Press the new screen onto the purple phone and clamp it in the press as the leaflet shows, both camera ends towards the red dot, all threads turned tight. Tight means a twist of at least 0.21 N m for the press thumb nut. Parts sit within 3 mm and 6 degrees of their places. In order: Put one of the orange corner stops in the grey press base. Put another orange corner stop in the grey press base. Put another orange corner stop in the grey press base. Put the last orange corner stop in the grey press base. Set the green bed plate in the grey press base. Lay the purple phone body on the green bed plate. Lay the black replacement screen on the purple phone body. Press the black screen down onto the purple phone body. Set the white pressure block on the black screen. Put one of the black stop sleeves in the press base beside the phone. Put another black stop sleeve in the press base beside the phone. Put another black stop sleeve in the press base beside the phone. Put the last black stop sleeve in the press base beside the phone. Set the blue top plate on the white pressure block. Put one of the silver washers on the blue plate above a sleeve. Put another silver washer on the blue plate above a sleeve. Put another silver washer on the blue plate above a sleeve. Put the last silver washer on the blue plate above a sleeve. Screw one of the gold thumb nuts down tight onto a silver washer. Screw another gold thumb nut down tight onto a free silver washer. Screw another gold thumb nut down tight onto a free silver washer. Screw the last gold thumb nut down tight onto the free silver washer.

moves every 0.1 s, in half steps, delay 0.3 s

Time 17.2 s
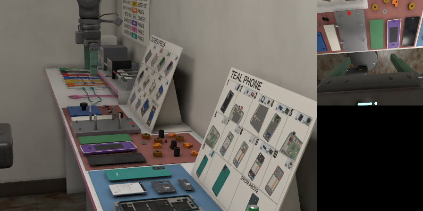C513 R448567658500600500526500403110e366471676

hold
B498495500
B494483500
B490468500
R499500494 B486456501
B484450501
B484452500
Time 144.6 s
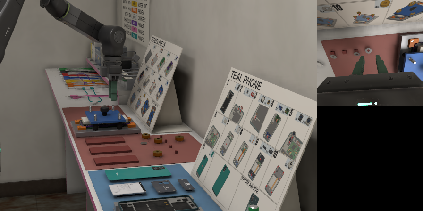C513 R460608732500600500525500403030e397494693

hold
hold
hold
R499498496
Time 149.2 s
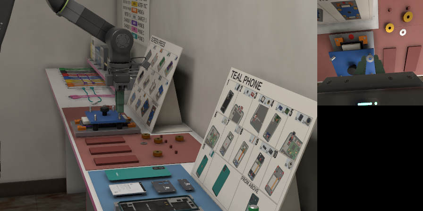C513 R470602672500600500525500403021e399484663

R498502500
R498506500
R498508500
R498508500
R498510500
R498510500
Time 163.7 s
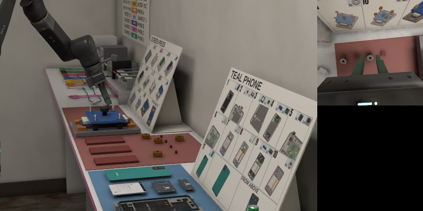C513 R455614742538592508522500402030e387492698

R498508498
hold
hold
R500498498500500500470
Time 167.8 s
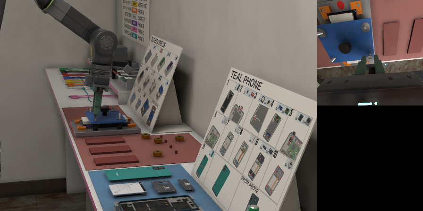C513 R451603667488599498521500402021e392480661

R500510498
R500508498
R500510500
R500510500
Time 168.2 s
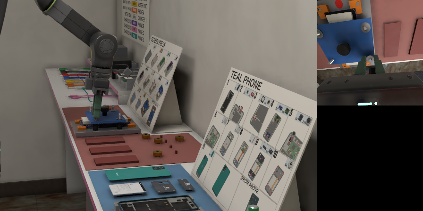C513 R451606667488599498521500402021e393481662

R500506498
hold
hold
R500500500498500498510
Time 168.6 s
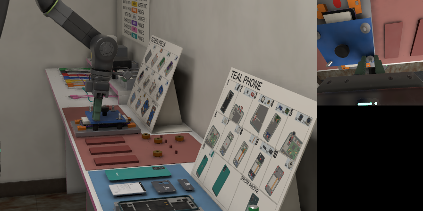C513 R451608667488599498521501402021e395482662

R500500500498500498509
R500498500500500500500
R500498498
hold
hold
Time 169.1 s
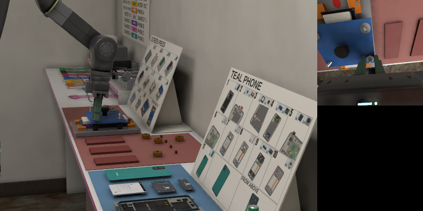C513 R451608667488599497521500402028e395482662

hold
hold
R496500501
R496500503
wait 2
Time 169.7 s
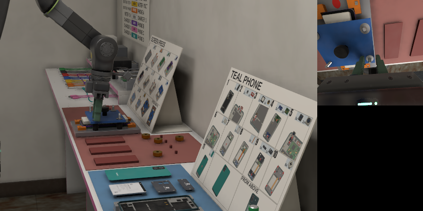C513 R451608667488599497521500402030e395482662

hold
R498480500
R498460500
R498442498
R497434505
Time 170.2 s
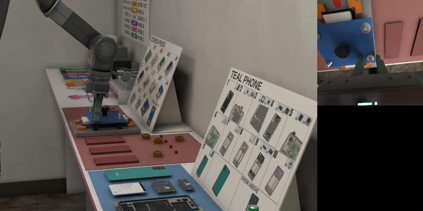C513 R451607668488599497521500402030e394481662

R497450529501500496500
R496472560501498494500
R497488584501498492500
R495496600503498491500
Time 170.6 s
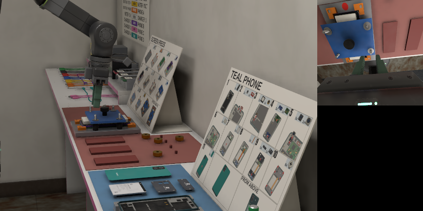C513 R450595670490599498521500402030e386478660

R495500607504498489500
R495500607504498489500
R496500604504498489500
R496502604505498491500
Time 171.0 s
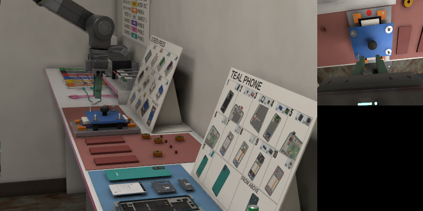C513 R450593691496600499523500403030e383478667

R496504604505498491500
R497506606504498489500
R494508605504498489500
R494508605504498489500
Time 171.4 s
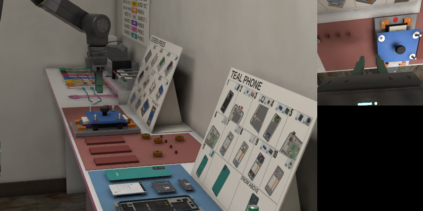C513 R450594714504600501524500403030e383480676

R496510602504498489500
R496516602504498489500
R496522602504498489500
R497528598505498491500
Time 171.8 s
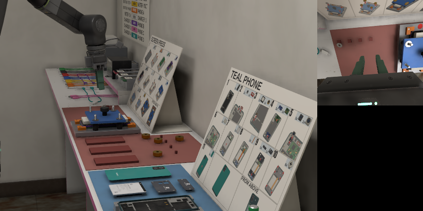C513 R449596737512599503526500403030e383485688

R497536588505498491500
R498544571503498491500
R498542543503498493500
R499534518503498495500
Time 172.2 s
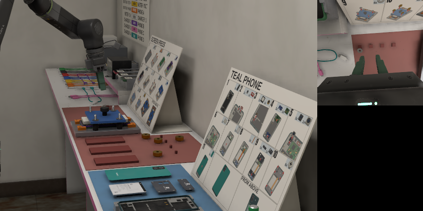C513 R448603758519598505527500404030e384493701

R499516504
hold
hold
R499498496
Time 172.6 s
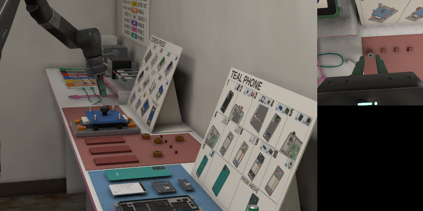C513 R448610765522597506528500404030e385497707

hold
hold
R499498496
hold
hold
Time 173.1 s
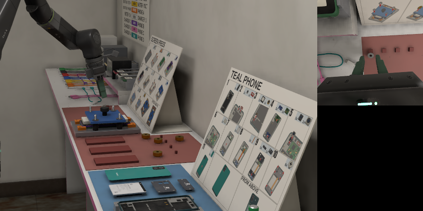C513 R448610765522597507528500404030e385497707

hold
R499512496500504498500
R499528496501506496500
R500538498
R500536498
R500530498500502500500
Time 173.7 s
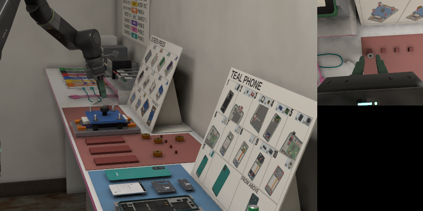C513 R448612764523597506526500404030e386498708

R500518498
R498508498
hold
hold
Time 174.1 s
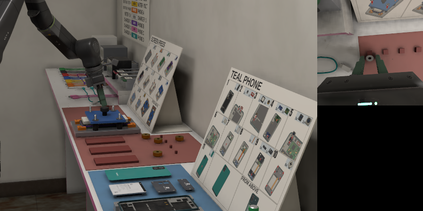C513 R449620764524597506525500403030e387502711

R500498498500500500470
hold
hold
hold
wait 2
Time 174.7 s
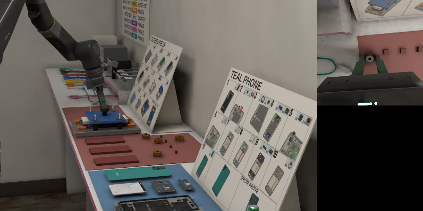C513 R449621764524597506525500403029e388502711

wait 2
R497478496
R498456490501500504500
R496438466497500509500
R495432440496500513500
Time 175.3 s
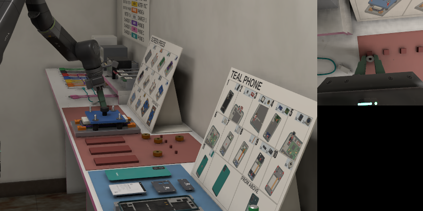C513 R449619764524597506525500403021e387501710

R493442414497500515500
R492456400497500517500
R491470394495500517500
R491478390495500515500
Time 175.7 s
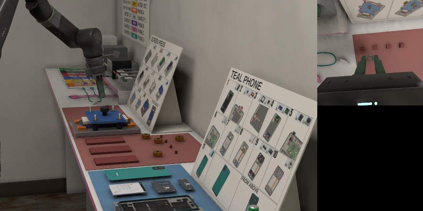C513 R448606753516599504525500403022e385492699

R492486388495500515500
R492488388495500515500
R492492388495500515500
R492494388495500515500
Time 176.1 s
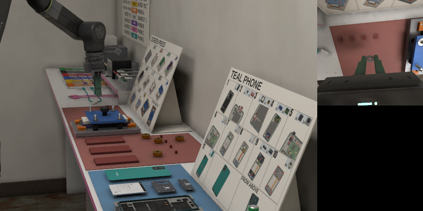C513 R446601729504600502525501403021e385485686

R493498394495500515500
R491502404495500515500
R494508430496500511500
R497510458497500507500
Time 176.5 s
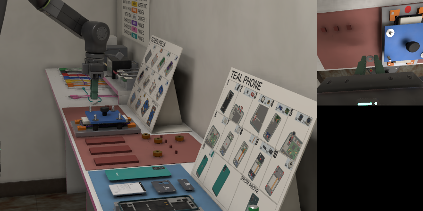C513 R444600706492600499525501403021e386481676

R497508480
R499502492
hold
hold
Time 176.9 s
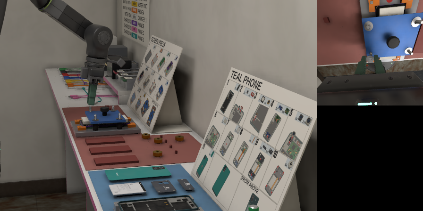C513 R443602695486599497525500403021e388481672

hold
hold
R498500500
hold
R498498500
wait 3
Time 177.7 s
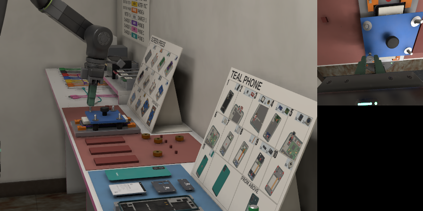C513 R443602695486599496525500403021e388481673

R500502500
R500506498
R500508498
R500508498
R498510500
R498510500
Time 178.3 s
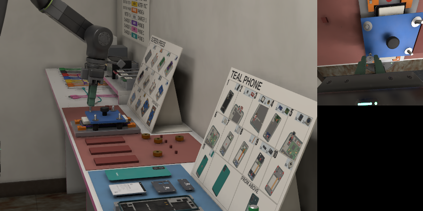C513 R443603695486599496525500403021e388481673

R498510498
R500508498
R500510498
R500510500
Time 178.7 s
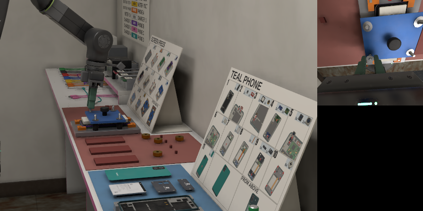C513 R443605695486599496525500403021e390482674

R498508500
hold
hold
hold
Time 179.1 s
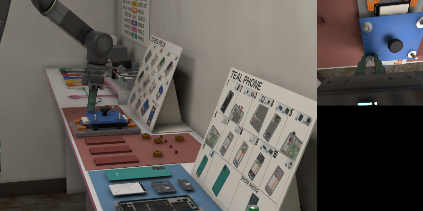C513 R443608695486599496525500403021e391483675

R500498498500500500510
R500498498500500500509
hold
hold
hold
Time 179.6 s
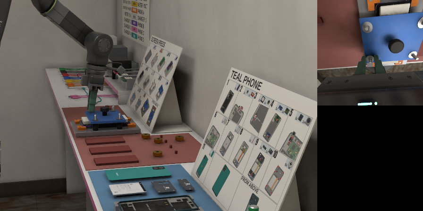C513 R443608695486599496525500403031e391483675

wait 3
R498478498
R500458498502500500506
R509446496502500498500
R527446489
R557460476501500496500
